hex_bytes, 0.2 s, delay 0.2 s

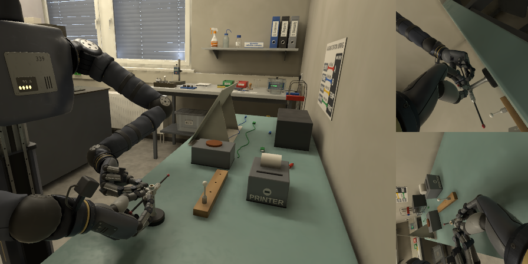R -116 315 495, 29 0 96, 68 71 -21, 4, tips 14 36 124, 24 54 125, 6 57 124, -10 43 56, -22 42 51. L -137 314 538, 96 2 -28, 28 2 96, 9, tips 14 -34 124, 23 -59 126, 6 -57 125, -10 -42 57, -21 -41 53. Camera 1244, 1 29 96, 100 -2 0

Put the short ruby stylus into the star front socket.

800800800800800800FFF8008008008008008008008008008008008008008008008008008007F17FD89BFFF8017A77E97F77FA7EC7F28057EE80180F7F7800800800
